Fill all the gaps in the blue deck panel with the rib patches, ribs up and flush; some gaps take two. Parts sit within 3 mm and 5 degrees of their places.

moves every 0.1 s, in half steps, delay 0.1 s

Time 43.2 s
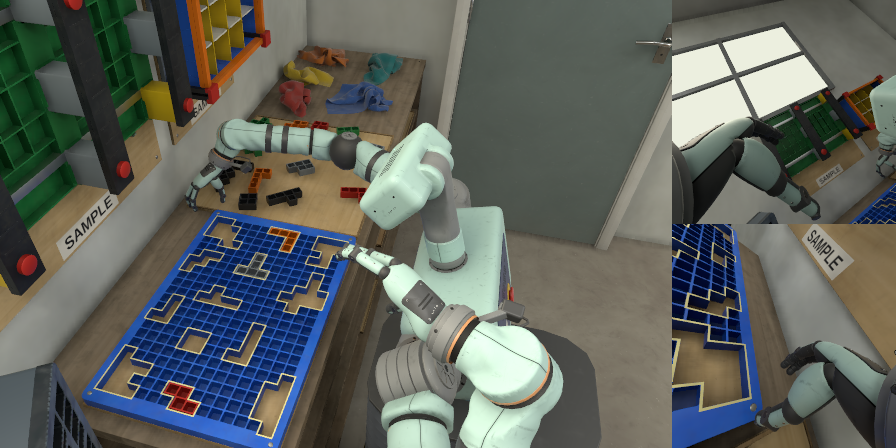C541 R420718531501600500411501455062t513502605i518577605m503576605e513679532 L514618367450558565559577476081t513510603i518411604m503410605e531672291

B518441500
B517444500
B515450500
B513458500
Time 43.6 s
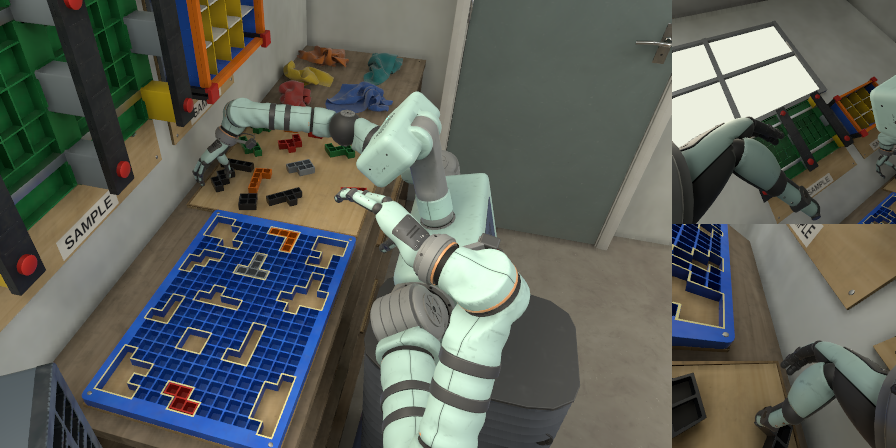C541 R420718558501600500411501455062t513502605i518577605m503576605e512679560 L514618395450558565559577476081t513510603i518411604m503410605e531672319

B510467500
B507478500
B504489500
hold
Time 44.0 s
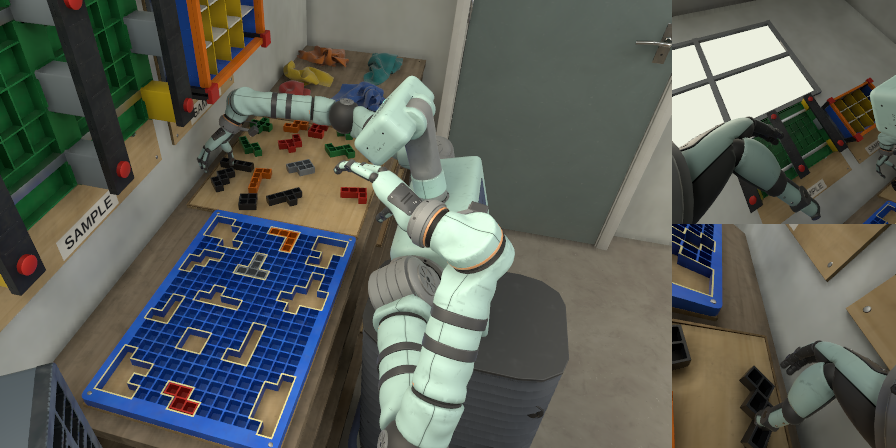C541 R420718572501600500411500455062t513502605i518577605m503576606e512679576 L514618409450558565559577476081t513510603i518411604m503410605e531672336

hold
hold
hold
hold
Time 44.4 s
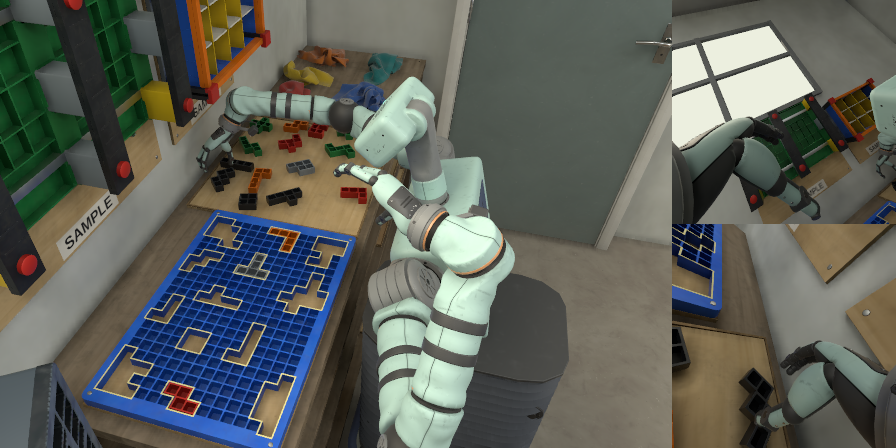C541 R420718571501600500411501455062t513502605i518577605m503576606e512679576 L513618407450558565559577476081t513510603i518411604m503410605e531672336

hold
hold
hold
hold
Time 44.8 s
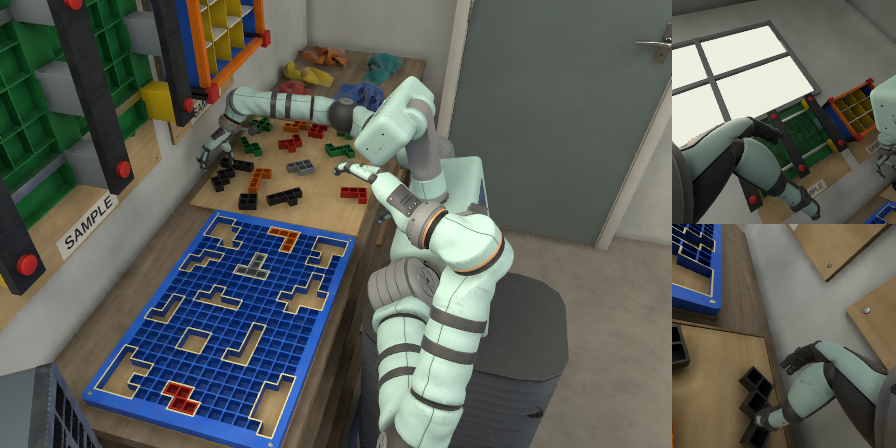C541 R420718571501600500411501455062t513502605i518577605m503576606e512679576 L513618408450558565559577476081t513510603i518411604m503410605e531672336

hold
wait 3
R504518498
R504536498
R502534499499502503500
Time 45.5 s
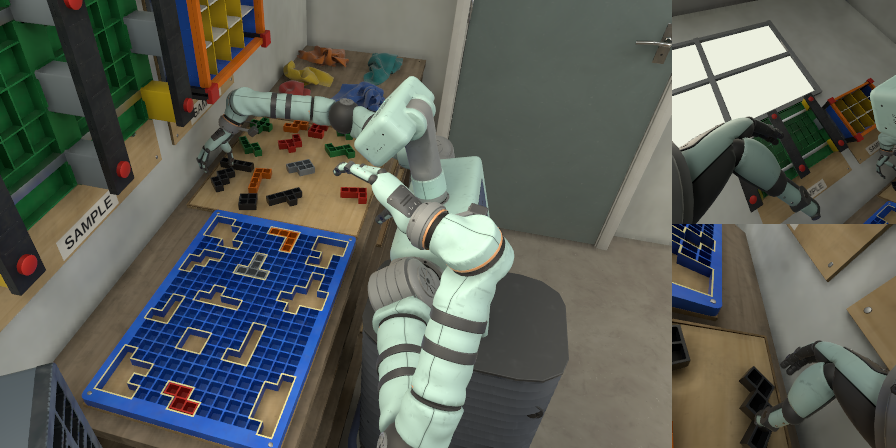C541 R420720571501600500411501455062t513502605i518577605m503576605e512680576 L513618408450558565559577476081t513510603i518411604m503410605e531672336

R503524501
R503518501500500500500
R504518498t500503500i500496500m500497500
R503514497t500505500i500494500m500495500
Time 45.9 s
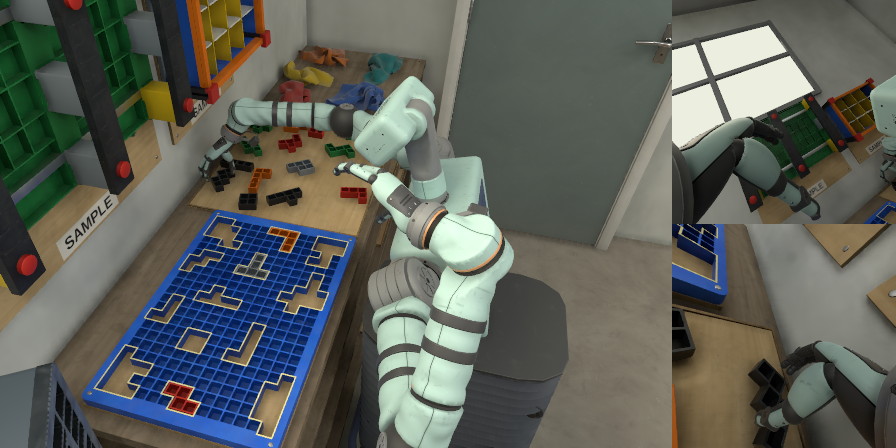C541 R420727571500600500410500456062t513502605i518577605m503576606e512683577 L513618408450558565559577476081t513510603i518411604m503410605e531672336

R502508499t500505500i500494500
Rt500505500i500494500m500495500
Rt500504500i500495500m500495500
Rt500504500i500495500m500495500
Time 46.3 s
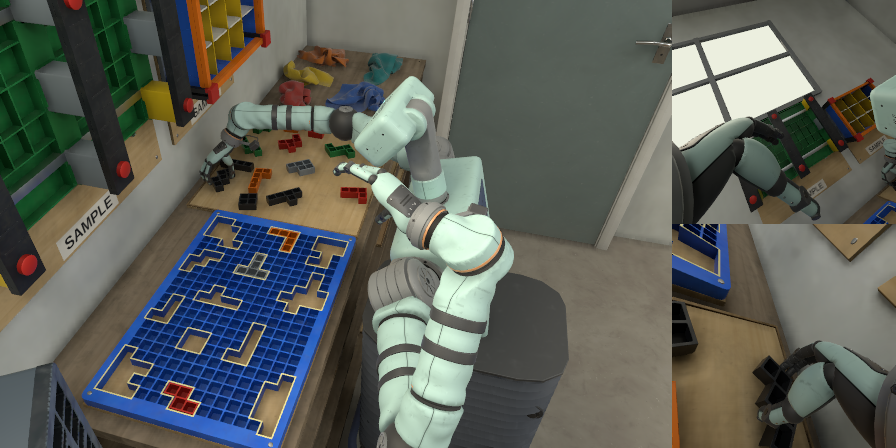C541 R419729571500600500410500456051t513507605i518570605m504571606e512685576 L513618408450558565559577476081t513510603i518411604m503410605e531672336

Rt500499500i500501500m500495500
Rt500504500i500498500m500499499
Rt500512499i500494499m500498499
Rt501519498i500489499m500496499
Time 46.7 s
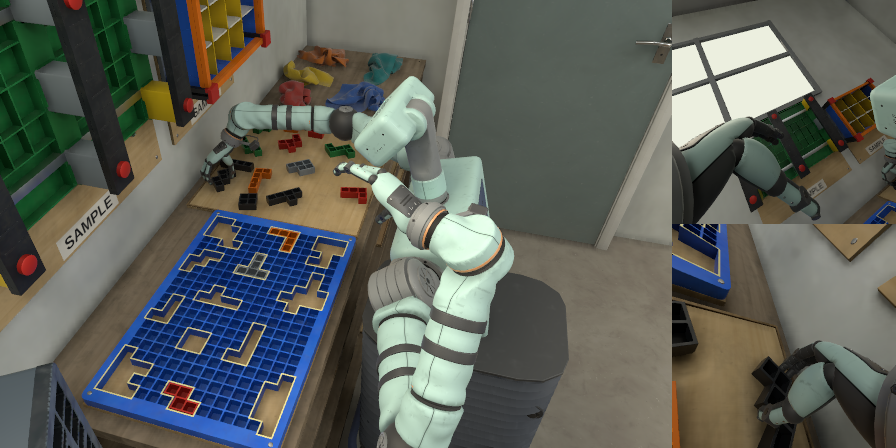C541 R419729571500600500410500456048t513507605i518568605m504567606e512685576 L513618408450558565559577476081t513510603i518411604m503410605e531672336

Rm500495499
Rt501518498i499488499m500493499
R504490498
R504480498
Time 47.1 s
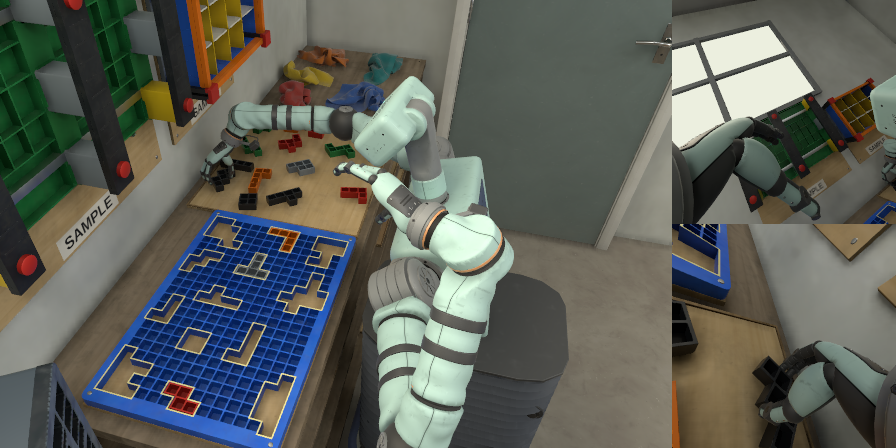C541 R419729571500600500410500456045t513510605i518567605m503568605e512685576 L513618408450558565559577476081t513510603i518411604m503410605e531672336

R503464501
R503454497
R504458474500506500500
R505466447500514500500
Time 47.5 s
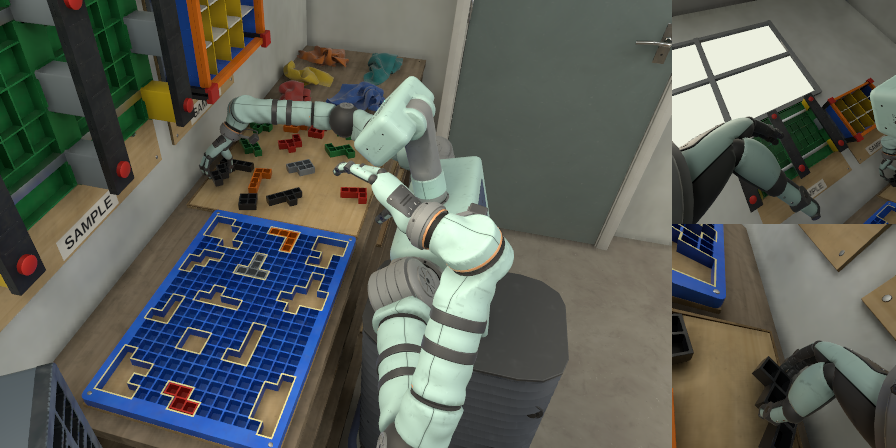C541 R420722570500600500410500457045t513509605i517567605m503567605e513681577 L513618408450558565559577476081t513510603i518411604m503410605e531672336

R503476420500520500500
R503486400500522500500e495472494
R504490393498524501500e487470486
R503494391498526501500
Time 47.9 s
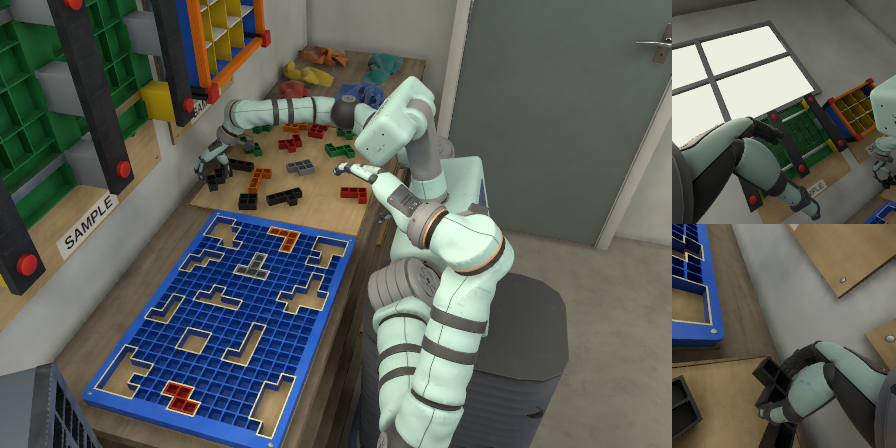C541 R419718554500600501405500469045t513509605i517567605m503567605e513676577 L513618408450558565559577476081t513510603i518411604m503410605e531672336

R503496391500526500500
R504496393500526500500
R504496393498526501500
R504496393497526499500
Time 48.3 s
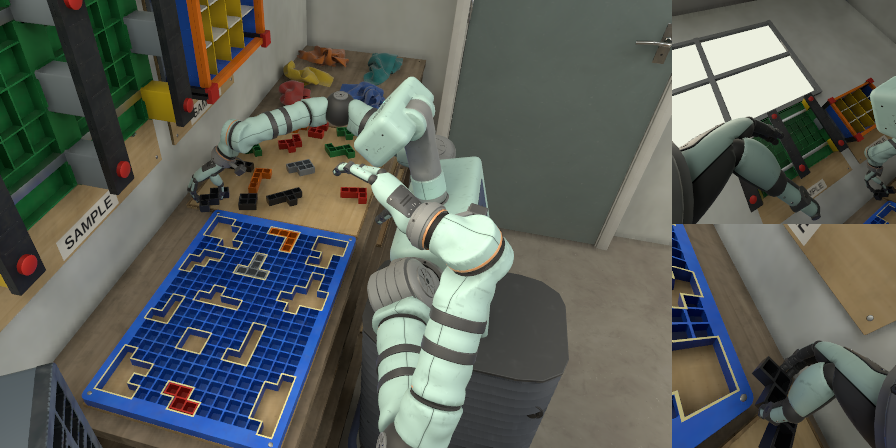C541 R419718530500600501401500488045t513509605i517567605m503567605e507670571 L513618408450558565559577476081t513510603i518411604m503410605e530672336

R504498393497526499500
R504498393500526500500
R504496393500526500500e460482408
R503496395499526503500e467484403
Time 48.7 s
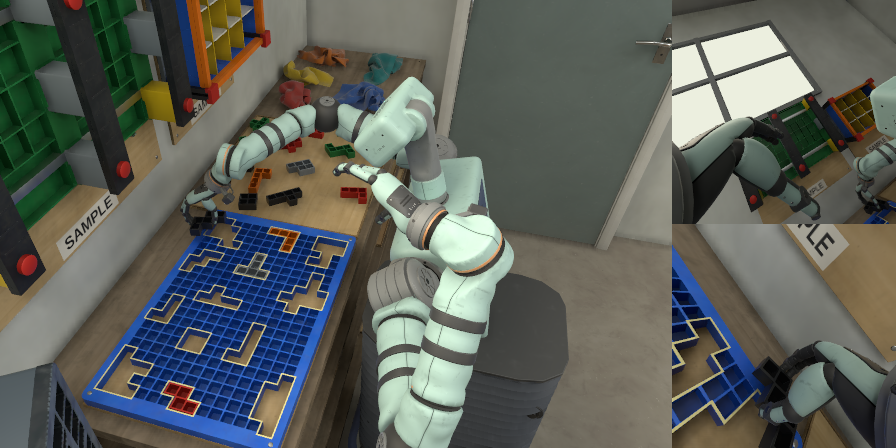C541 R419718506500600500400500508045t513509605i517567605m503567605e498667555 L513618408450558565559577476081t513510603i518411604m503410605e530672336

R504504412499522503500
R504512432500516500500
R504512456500510500500
R503504477498506501500
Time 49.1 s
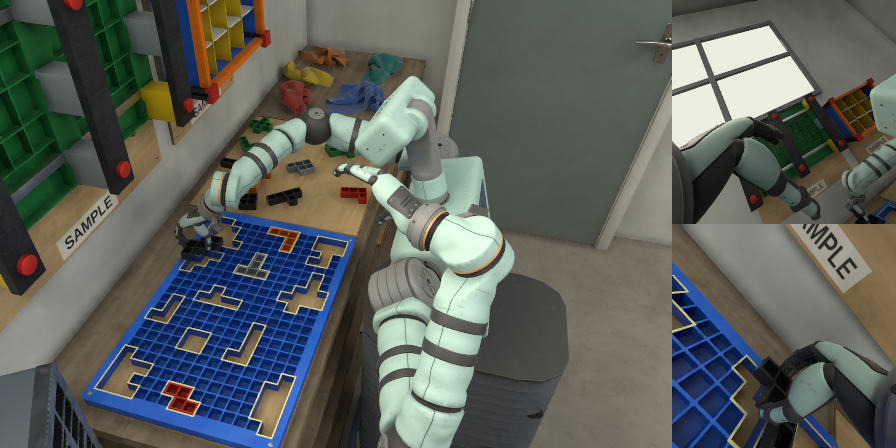C541 R419720486500600500403500524045t513509605i517567605m503567605e492665537 L513618407450558565559577476081t513510603i518411604m503410605e531672336

R503500492
hold
R503498501
hold
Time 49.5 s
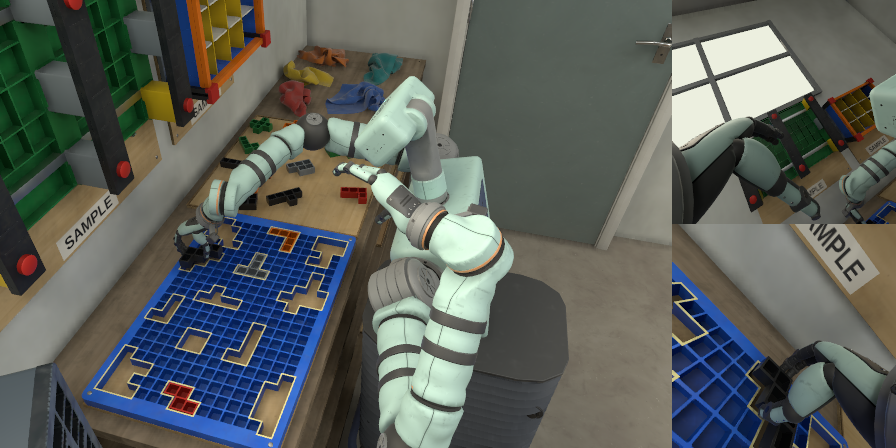C541 R419721483500600500404500527045t513509605i517567605m503567605e491666534 L513618408450558565559577476081t513510603i518411604m503410605e531672336

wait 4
R503496503
hold
R503496503
hold
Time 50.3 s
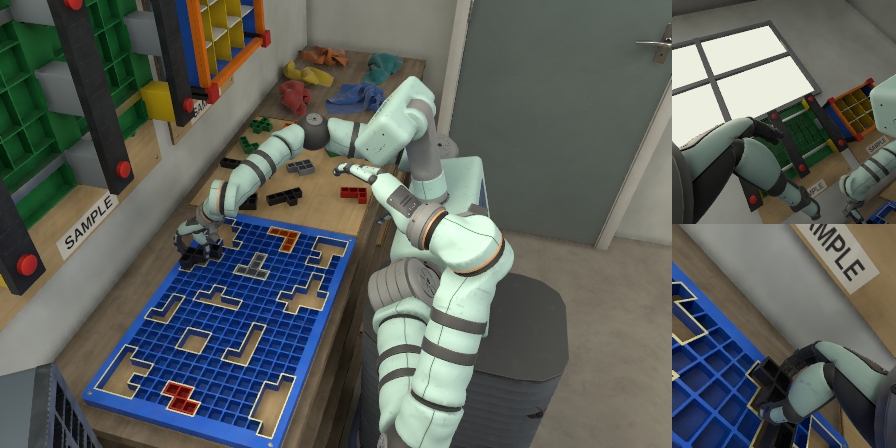C541 R419721483500600500404500527045t513509605i517567605m503567605e491666534 L513618408450558565559577476081t513510603i518411604m503410605e531672335

hold
R501500502498502501500
R501504502496502500500
R501508502
R503508503
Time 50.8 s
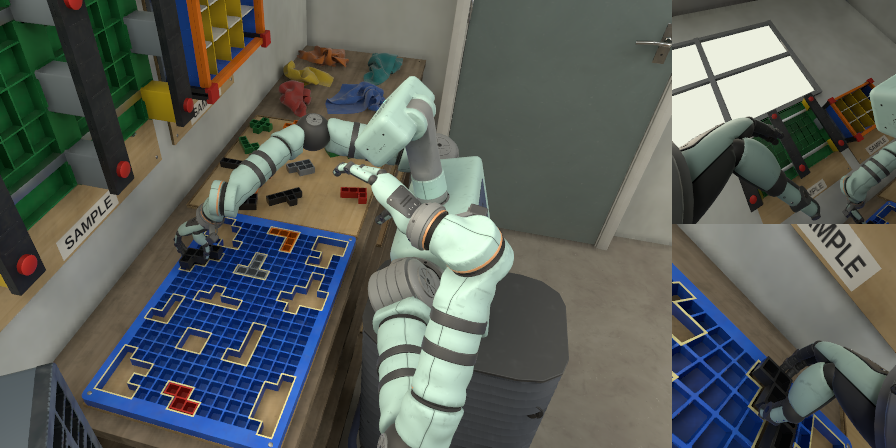C541 R419722483500600498404501528045t513509605i517567605m503567605e491667534 L513618408450558565559577476081t513510603i518411604m503410605e531672335

R503510503
R503512501t500513499i500491499m500496500
R503508501t500505500i500497500m500499500
R503502501t500499500i500501500m500501500
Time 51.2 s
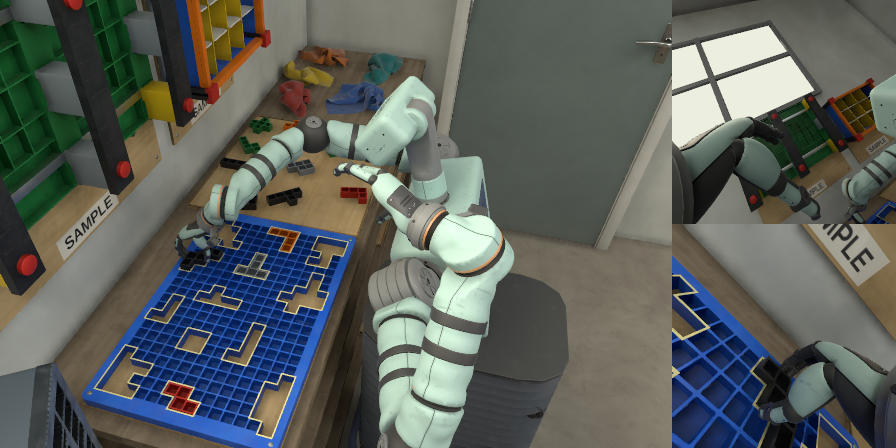C541 R419725483500600498404501527046t513509605i517567605m503568606e491668534 L513618408450558565559577476081t513510603i518411604m503410605e531672335

Rt500499500i500501500
Rt500499500i500502500m500502500
Rt500498500i500502500m500503500
Rt500495500i500506500m500507500
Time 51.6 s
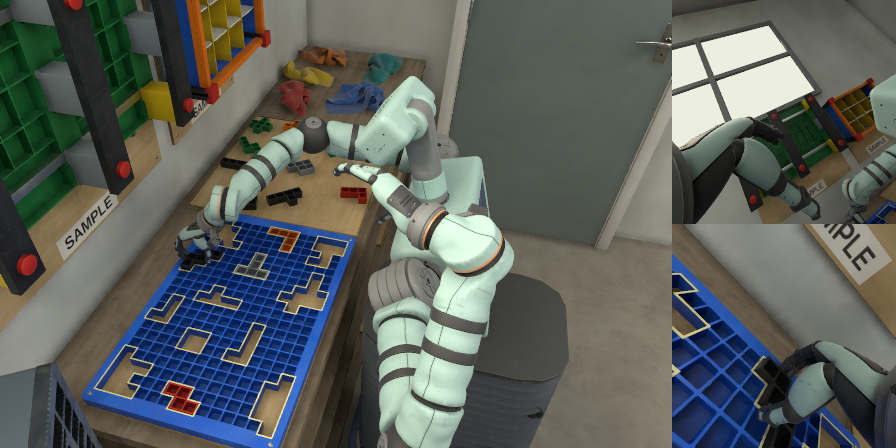C541 R419725483500600498404501528051t512506605i517569606m503570605e491669534 L513618408450558565559577476081t513510603i518411604m503410605e531672336

Rt500495500i500507500m500509500
Rm500508500
Rm500506500
Rm500502500
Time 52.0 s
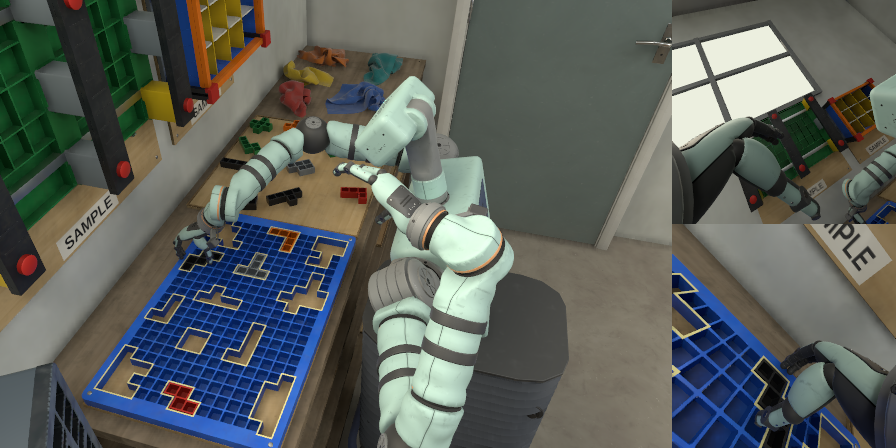C541 R419725483500600498404501528062t512502605i517576606m503578605e491669534 L513618408450558565559577476081t513510603i518411604m503410605e531672336

Rm500499500
R503488501m500498500
R502478505t500502500i500498500
R505470522500508500500t500507500i500493500m500493500
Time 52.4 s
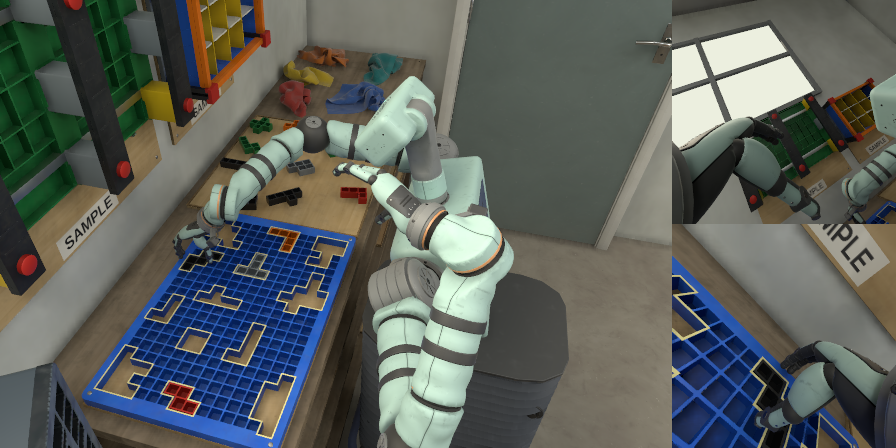C541 R419723483500600498404500528063t512502605i517576606m503578605e491668534 L513618408450558565559577476081t513510603i518411604m503410605e531672336

R508466542500518500500t500511500i500489500m500488500
R512470565500526500500t500511500i500490500m500488500
R515480581500532500500t500502500i500499500m500499500
R516490587501536497500t501508499i500496499m500498499e514478535
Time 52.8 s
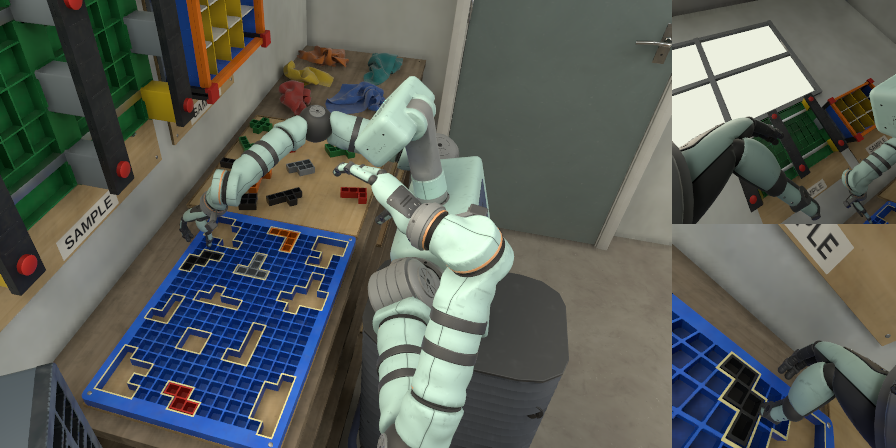C541 R421718496499600498411500545042t513512605i517566606m503567606e494663542 L513618408450558565559577476081t513510603i518411604m503410605e531672335

R514496588501536497500t500502500i500498500m500497500
R513496586502536499500t500503500i500496500m500497500
R515496586502536499500t500508499i500493499m500495499
R515498586502536499500t499500500i501500500m500499500
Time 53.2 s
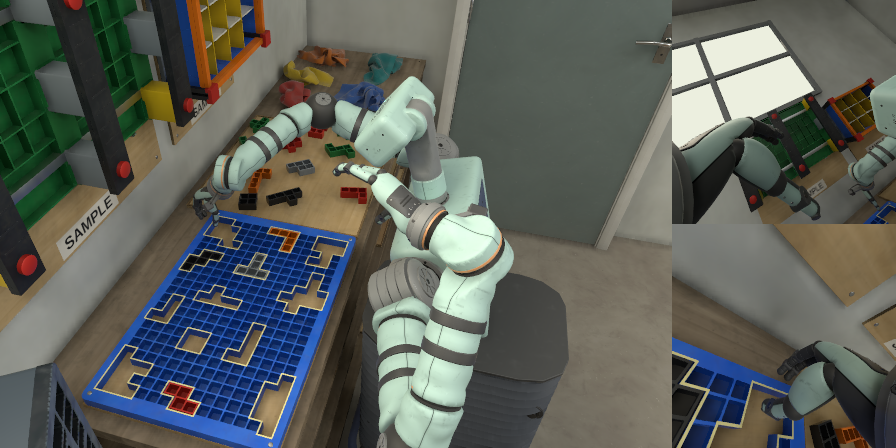C541 R424718513499600498424501565036t513515605i517563605m503565605e496660548 L513618408450558565559577476081t513510603i518411604m503410605e531672336

R514498588500536500500t500498500i500502500
R514496588499536498500
R515496586501536497500
R515498586502536499500i500501500
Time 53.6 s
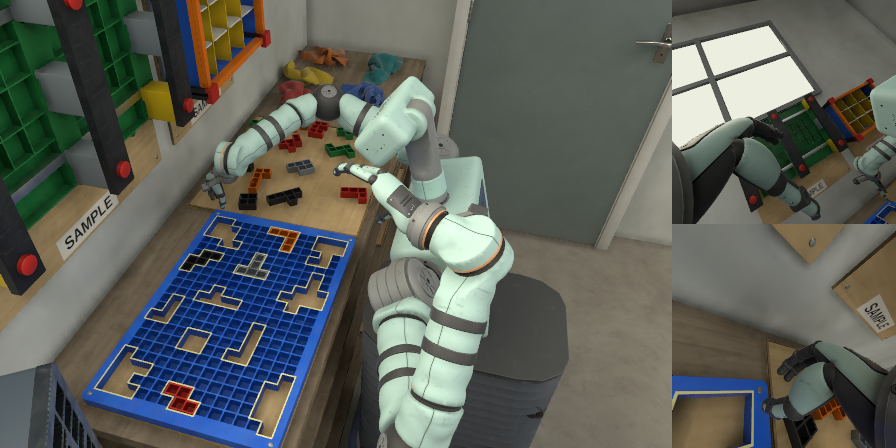C541 R427718532500600498445502583035t513515604i518563605m503564605e500658555 L513618408450558565559577476081t513510603i518411604m503410605e531672336

R515498586502536499500
R516496587502536499500
R513496586502534499500
R513498586502534499500
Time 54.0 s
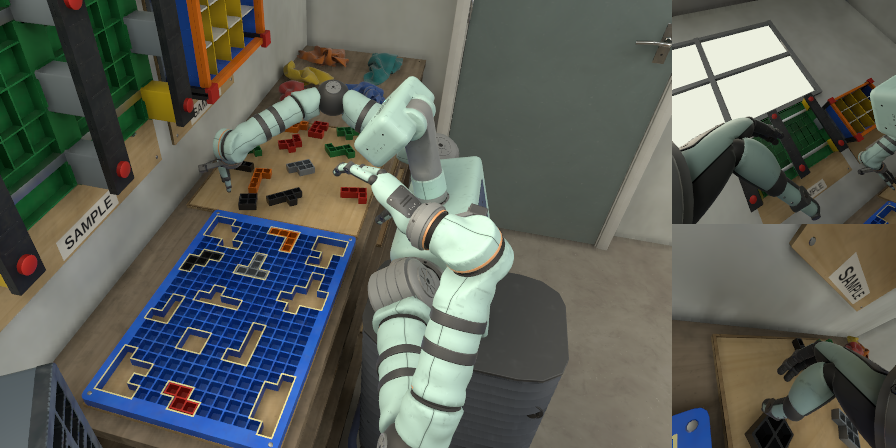C541 R430718551500600499470501595036t513515604i518564605m503564605e503657561 L513618408450558565559577476081t513510603i518411604m503410605e531672336

R515498586500536500500
R515498586500536500500
R515496586502536499500
R515496586503536501500
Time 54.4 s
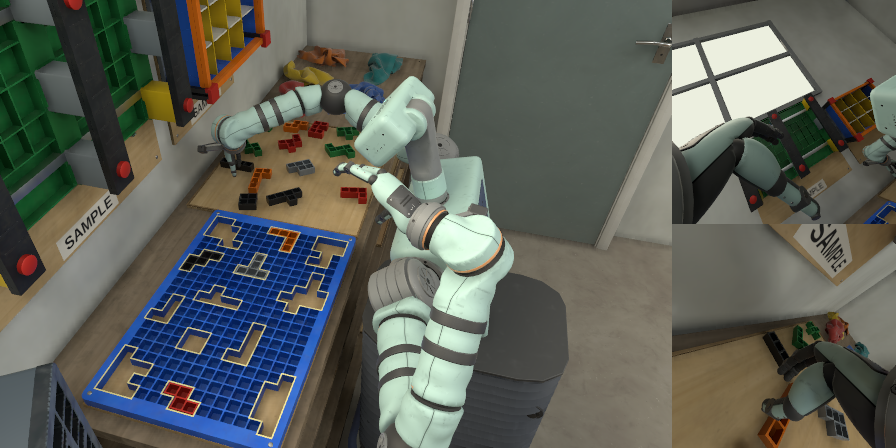C541 R432718570500600499497501600036t513515604i518564605m503564605e505659564 L513618408450558565559577476081t513510603i518411604m503410605e531672336

R514500584503534501500
R514514573502530499500
R511524557500524500500
R508522536501514502500
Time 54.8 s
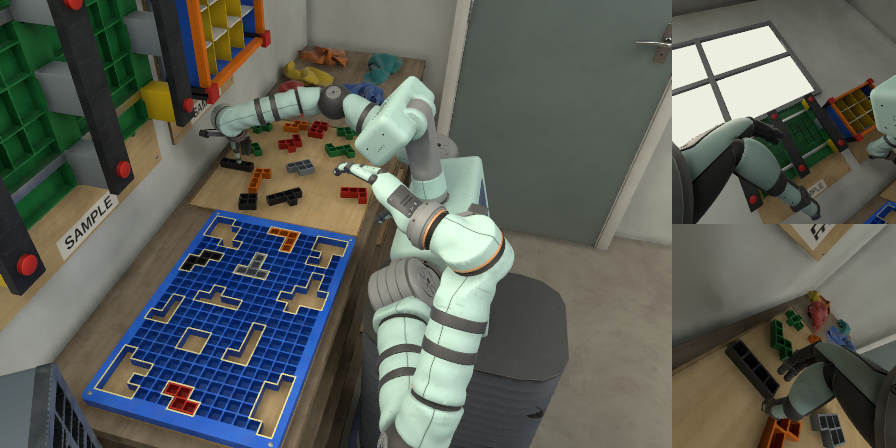C541 R435720587500600499522501598036t513515604i518564605m503564605e505663565 L513618408450558565559577476081t513510603i518411604m503410605e531672336

R506512519503506501500
hold
R503498501500502500500
R502498499
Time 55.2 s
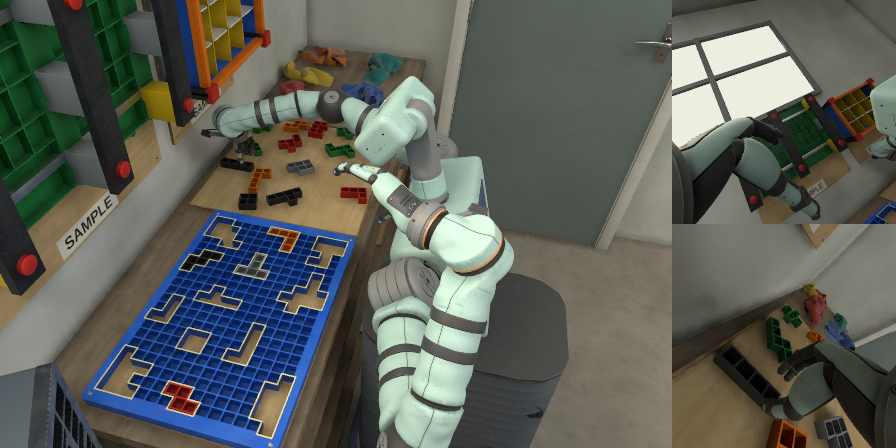C541 R436723591500600500527500596036t513515604i518564605m503564605e504666565 L513618408450558565559577476081t513510603i518411604m503410605e531672336

hold
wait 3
R504498498
hold
hold
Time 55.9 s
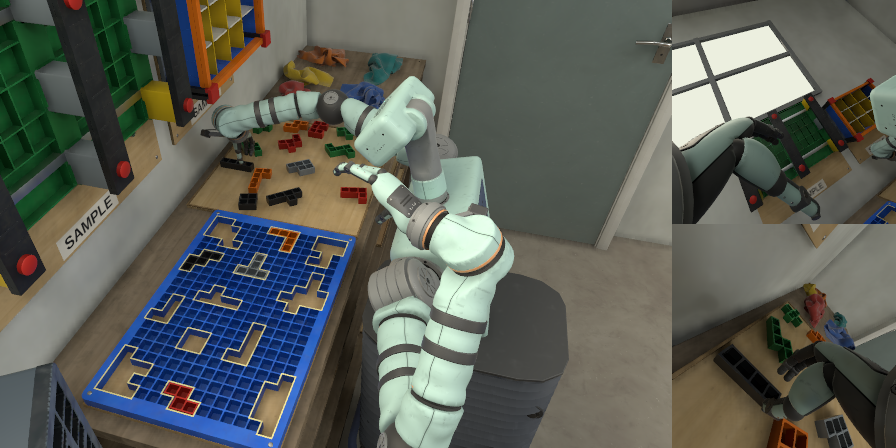C541 R435723591500600500527500596036t513515604i518564605m503564605e504666565 L513618408450558565559577476081t513510603i518411604m503410605e531672336

hold
R506504499
R508514498
R506520499
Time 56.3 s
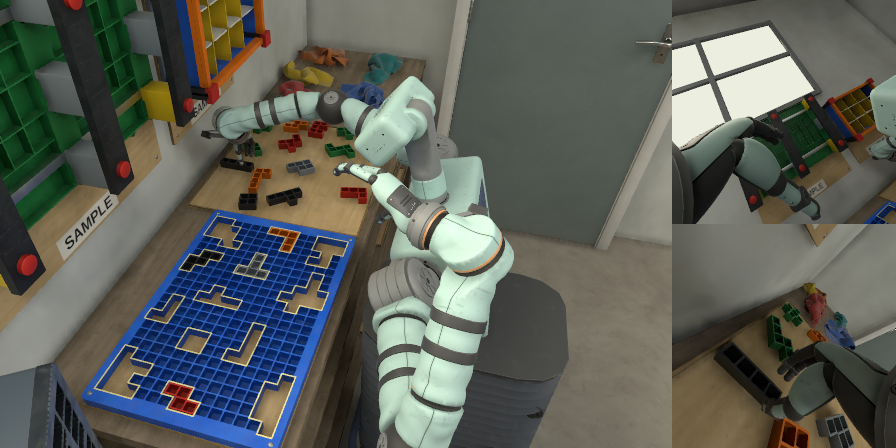C541 R436724591500600500527500596036t513515604i518564605m503564605e504666565 L513618408450558565559577476081t513510603i518411604m503410605e531672336

R503520501t500503500i500498500m500497500
R503514501t500505500i500495500m500495500
R503508501t500505500m500495500
Rt500504500i500495500m500495500
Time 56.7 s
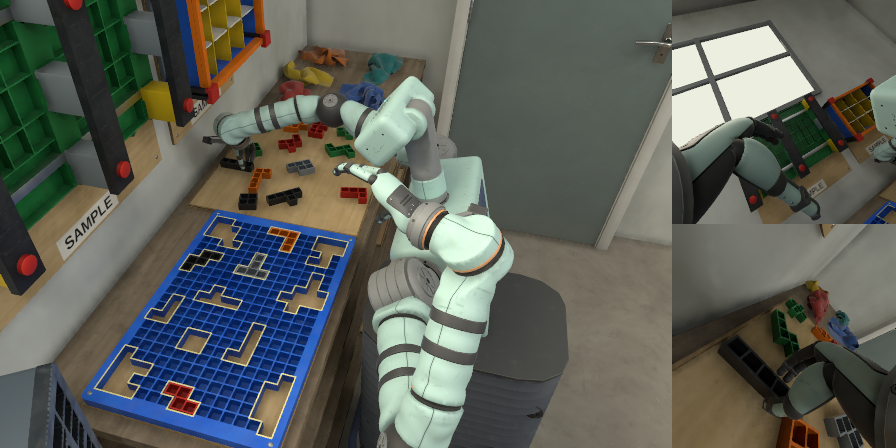C541 R436729591500600500527500596030t513518604i518561605m503560605e504668566 L513618408450558565559577476081t513510603i518411604m503410605e531672336

Rt500504500i500495500m500495500
R504498498t500504500i500495500m500495500
Rt500504500i500495500m500495500
Rt500503499i500498499m500499499
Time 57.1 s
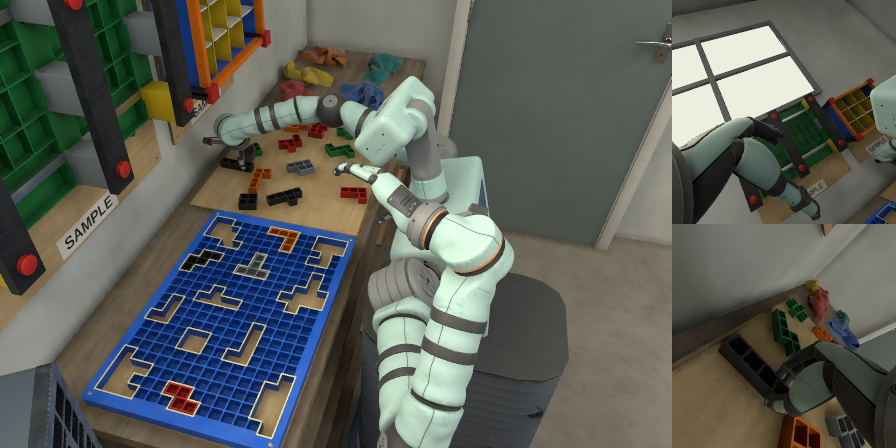C541 R436729591500600500527500596021t513521605i518555606m503555606e504669566 L513618408450558565559577476081t513510603i518411604m503410605e531672336

R503498501t501510497i500495498m500498498
Rt501516495i500492497m500496498
Rt501516495i500491497m500495498
R504494500i499490497m501494498
R504488500t501515496
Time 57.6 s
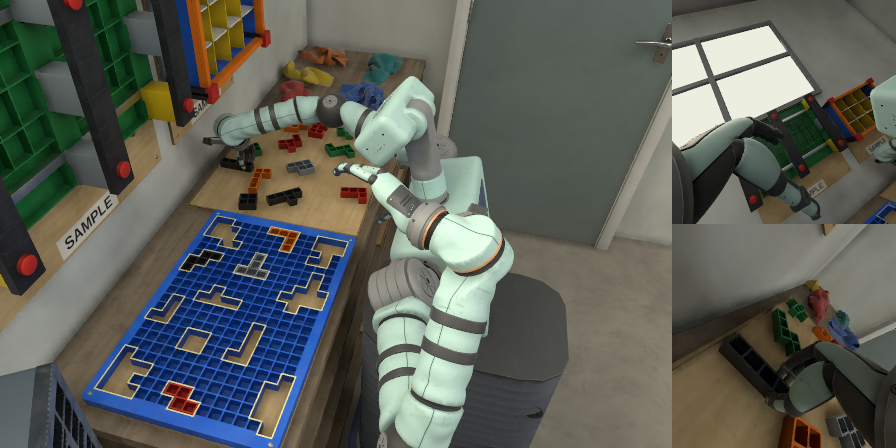C541 R436729591500600500527500596019t513523604i518555605m503555605e504669566 L513618408450558565559577476081t513510603i518411604m503410605e531672336

R503480501
R502466499
R503454497
R499458478500492500500e500472491
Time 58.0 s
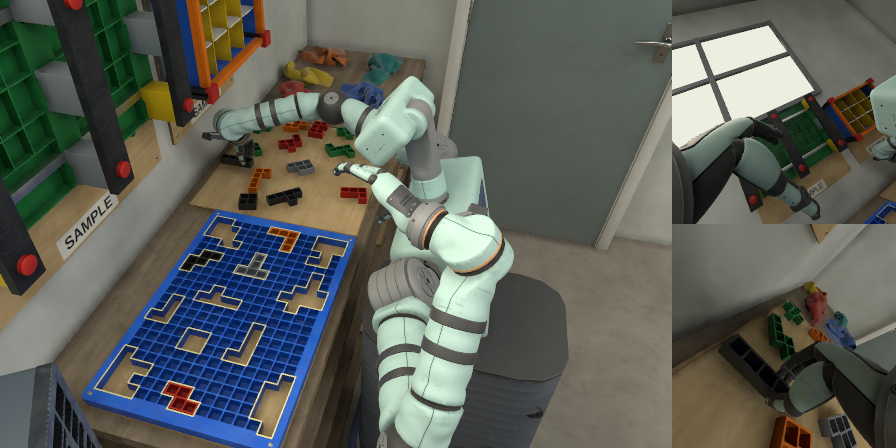C541 R436724591500600500527500596019t513523604i517555605m504555605e504667566 L513618408450558565559577476081t513510603i518411604m503410605e531672336

R496466458500482500500e501472493
R493476437500474500500
R490484421500468500500
R487492414500464500500
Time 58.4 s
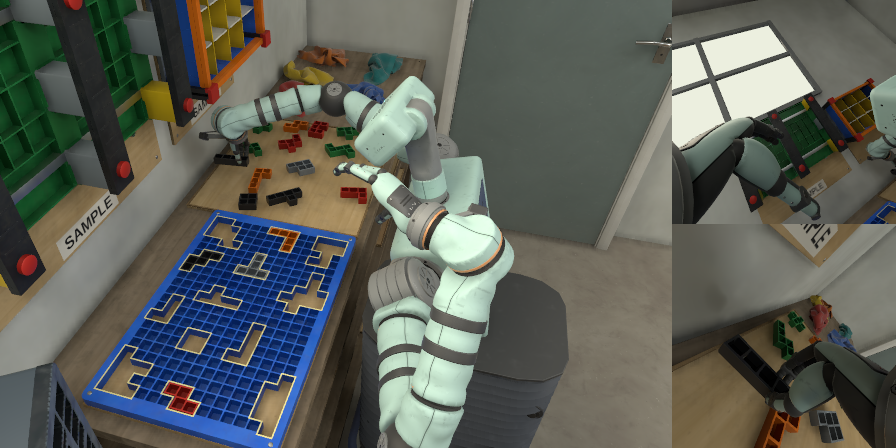C541 R434718580500600500512500599019t513523604i517555605m504555605e505660565 L513618408450558565559577476081t513510603i518411604m503410605e531672336

R487496414500464500500
R487498414500464500500
R487498414498464501500
R488498415498464501500
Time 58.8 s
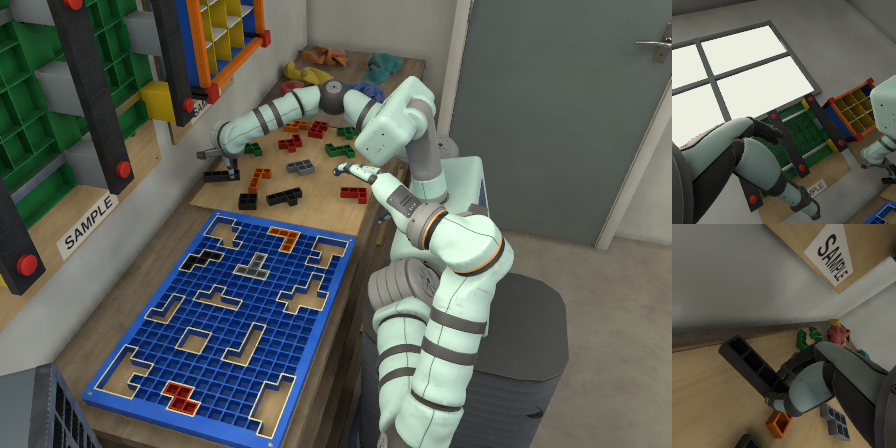C541 R430718558500600501480499598019t513523604i517555605m504555605e504658562 L513618408450558565559577476081t513510603i518411604m503410605e531672336

R488496415500466500500
R490496415500466500500
R487498414498464501500
R488498415498464501500
